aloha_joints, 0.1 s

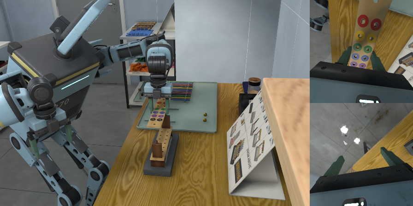R joints 141 74 -86 129 -73 103 -108, 379 -329 233, 0 0 -100, 25 97 0, 110. L joints 137 25 -95 90 103 -91 -5, 541 102 199, -1 0 -100, 94 34 -1, 55. Torso joints 321. Base. Camera 1135 -871 804, -48 76 -45, 86 51 -5
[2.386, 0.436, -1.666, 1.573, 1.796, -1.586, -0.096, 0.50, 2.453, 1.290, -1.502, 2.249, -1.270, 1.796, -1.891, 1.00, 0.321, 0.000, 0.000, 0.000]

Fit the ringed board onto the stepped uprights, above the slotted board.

[2.341, 0.333, -1.671, 1.439, 1.761, -1.564, -0.127, 0.41, 2.453, 1.290, -1.502, 2.250, -1.269, 1.796, -1.889, 1.00, 0.321, 0.000, 0.000, 0.000]
